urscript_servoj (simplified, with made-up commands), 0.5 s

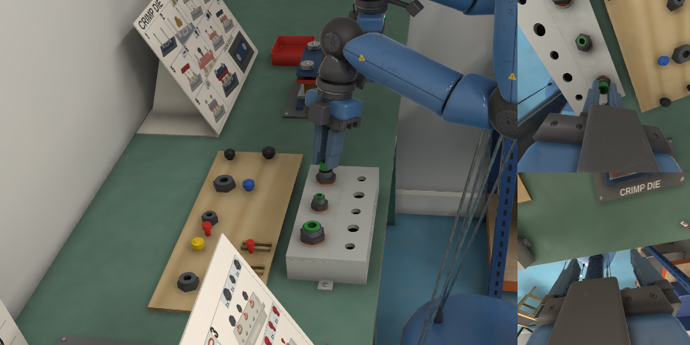R joints -14 -16 130 0 -114 14, 315 -159 130, 0 0 -100, 0 -100 0, 94. L joints -25 -10 116 -14 -103 78, 371 140 87, 13 20 -97, 83 -55 0, 18. Torso joints 810. Base. Camera 181 1307 857, 22 -80 -55, -97 -21 -8
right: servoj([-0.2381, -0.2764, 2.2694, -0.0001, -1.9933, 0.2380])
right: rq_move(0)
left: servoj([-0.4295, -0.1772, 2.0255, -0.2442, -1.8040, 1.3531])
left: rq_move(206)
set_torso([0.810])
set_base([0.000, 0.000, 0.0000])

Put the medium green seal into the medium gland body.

left: servoj([-0.4180, -0.1785, 2.0198, -0.2213, -1.7985, 1.3494])
left: rq_move(255)
